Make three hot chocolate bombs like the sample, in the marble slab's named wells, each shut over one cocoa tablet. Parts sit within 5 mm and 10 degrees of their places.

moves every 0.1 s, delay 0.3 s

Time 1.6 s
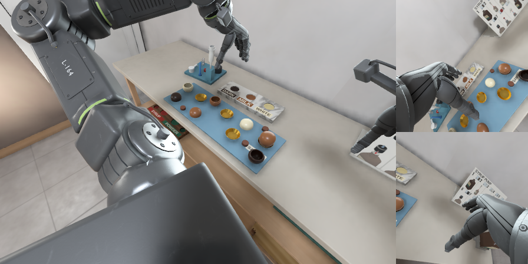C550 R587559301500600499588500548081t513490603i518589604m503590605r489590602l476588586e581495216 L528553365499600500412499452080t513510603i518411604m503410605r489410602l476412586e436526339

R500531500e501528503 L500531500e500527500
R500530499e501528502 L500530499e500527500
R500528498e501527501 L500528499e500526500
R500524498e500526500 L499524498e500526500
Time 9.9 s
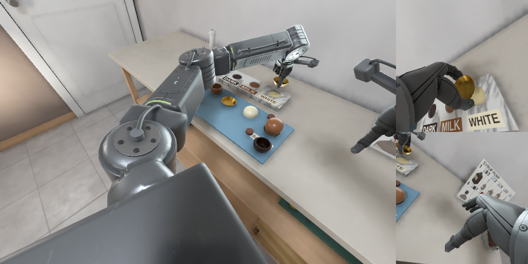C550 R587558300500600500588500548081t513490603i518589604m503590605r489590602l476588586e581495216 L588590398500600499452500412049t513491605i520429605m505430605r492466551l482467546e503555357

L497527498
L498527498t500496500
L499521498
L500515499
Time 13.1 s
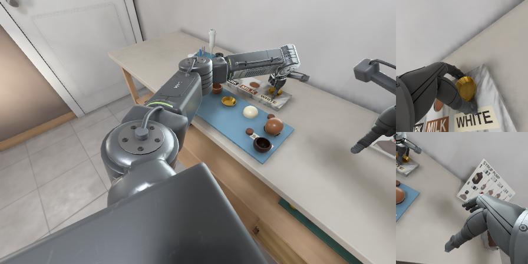C550 R587558300500600500588500548081t513490603i518589604m503590605r489590602l476588586e581495216 L587602398500600500452500412075t513503605i520417605m505414605r492466554l482467548e502560357

L477468493m500502500
L459471490e458486508
L444479486e445484508
L435489483e434487504
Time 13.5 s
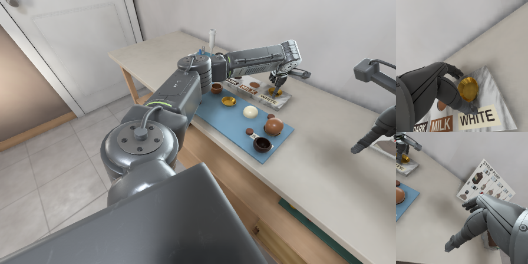C550 R587558300500600500588500548081t513490603i518589604m503590605r489590602l476588586e581495216 L586598397500600500452500412074t513504605i520417605m505416605r492466555l482467549e501559358

L431496482
L431499482
L431503482
L434508482
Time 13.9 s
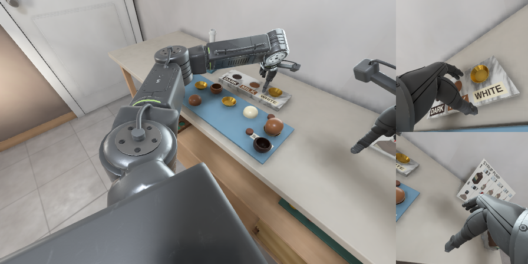C550 R587558300500600500588500548081t513490603i518589604m503590605r489590602l476588586e581495216 L570590394501600501452501412074t513504605i520417605m505417605r492466556l482467550e484554360

L440515484
L456522488
L472525492
L486519495
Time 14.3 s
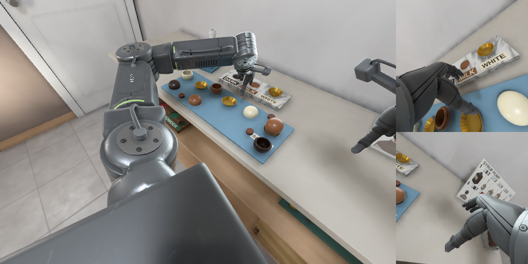C550 R587558300500600500588500548081t513490603i518589604m503590605r489590602l476588586e581495216 L548591388501600501452501412074t513504605i520417605m505417605r492466556l482467550e460551357

L494510497
hold
hold
hold
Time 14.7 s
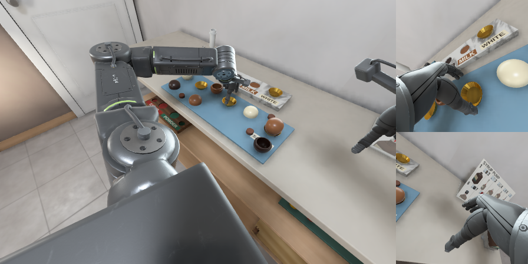C550 R587558300500600500588500548081t513490603i518589604m503590605r489590602l476588586e581495216 L536598385501600501452501412074t513504605i520417605m505417605r492466556l482467550e450549352

L500500499
L500506498
L500512497
L500514497
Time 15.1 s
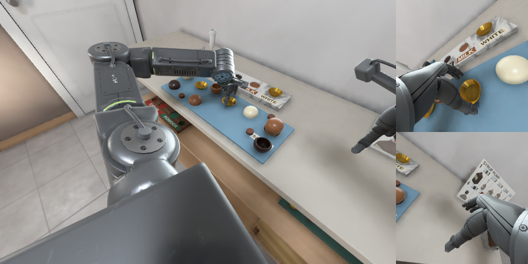C550 R587558300500600500588500548081t513490603i518589604m503590605r489590602l476588586e581495216 L536599385500600500452500412074t513504605i520417605m505417605r492466556l482467550e449549352

L500512497
hold
hold
hold
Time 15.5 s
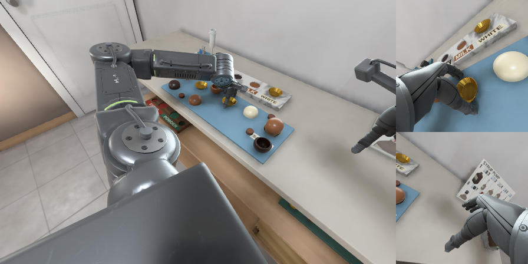C550 R587558300500600500588500548081t513490603i518589604m503590605r489590602l476588586e581495216 L536603384500600500452500412074t513504605i520417605m505417605r492466556l482467550e449550352

hold
Lt500495500i500506500m500506500
Lt500489500i500511500m500512500
Lt500491500i500508500m500508500
Lt500496500i500501500m500502500r500500499l500500499
L500496499t500495500i500502500m500502500r500500497l500500498
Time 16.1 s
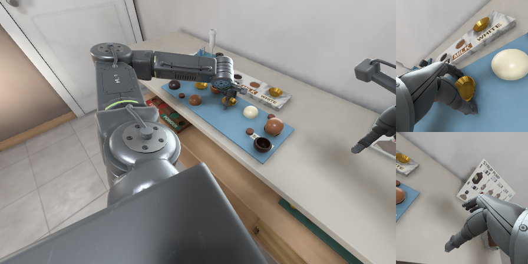C550 R587558300500600500588500548081t513490603i518589604m503590605r489590602l476588586e581495216 L536604384500600500452500412072t513503605i520419605m505418605r492466556l482467550e450550352

L500488499m500503500
L501477500500501500500m500503500l500500498
L504466503500502500500t500497500i500503500m500503500r500500498
L512461510500503500500t500496500l501500498
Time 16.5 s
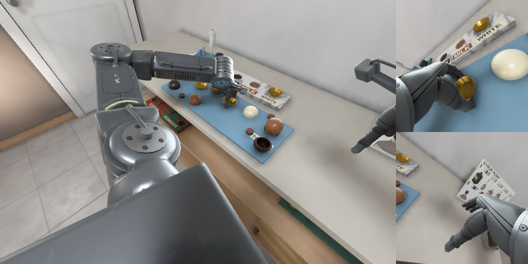C550 R587558300500600500588500548081t513490603i518589604m503590605r489590602l476588586e581495216 L536604384500600500452500412056t513494605i520426605m505426605r492466555l482467549e450550352

L524463521500504500500
L534471530500505500500t500496500i500503500m500502500
L541481537500506500500
L545490539501506500500t500496500
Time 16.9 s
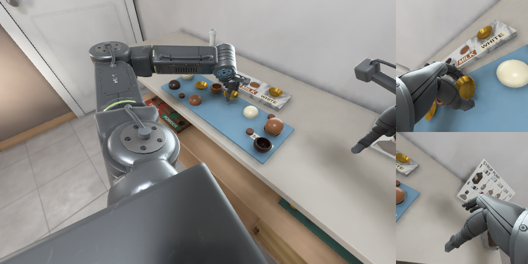C550 R587558300500600500588500548081t513490603i518589604m503590605r489590602l476588586e581495216 L537595386500600500450500413051t513492605i520428605m505429605r492466552l482467547e450549353

L546495541501506500500m500502500
L545498540501506500500e556504509
L544501539501506500500
L538504534502505499500
